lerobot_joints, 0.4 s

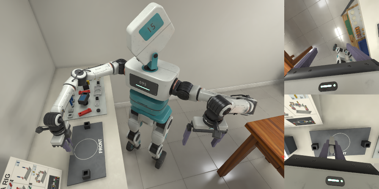R joints 99 20 -109 51 -73 84 -96, 615 -205 159, -1 1 -100, -83 -55 0, 22. L joints 168 79 -136 112 -66 115 -119, 316 415 348, 0 0 -100, 48 -88 0, 128. Torso joints 400. Base. Camera 794 358 989, -65 -36 -67, -52 85 4
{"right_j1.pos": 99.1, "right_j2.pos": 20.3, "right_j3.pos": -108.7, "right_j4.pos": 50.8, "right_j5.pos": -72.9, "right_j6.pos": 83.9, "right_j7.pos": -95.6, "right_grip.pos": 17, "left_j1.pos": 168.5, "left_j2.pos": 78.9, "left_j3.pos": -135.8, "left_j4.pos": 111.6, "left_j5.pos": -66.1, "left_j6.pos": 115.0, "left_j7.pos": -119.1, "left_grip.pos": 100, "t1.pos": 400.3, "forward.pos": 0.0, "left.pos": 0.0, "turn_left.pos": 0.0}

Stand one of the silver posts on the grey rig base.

{"right_j1.pos": 98.7, "right_j2.pos": 19.4, "right_j3.pos": -108.5, "right_j4.pos": 49.6, "right_j5.pos": -73.2, "right_j6.pos": 83.5, "right_j7.pos": -95.7, "right_grip.pos": 0, "left_j1.pos": 168.5, "left_j2.pos": 79.0, "left_j3.pos": -135.8, "left_j4.pos": 111.6, "left_j5.pos": -66.1, "left_j6.pos": 115.0, "left_j7.pos": -119.1, "left_grip.pos": 100, "t1.pos": 400.3, "forward.pos": -0.4, "left.pos": 0.0, "turn_left.pos": 0.0}
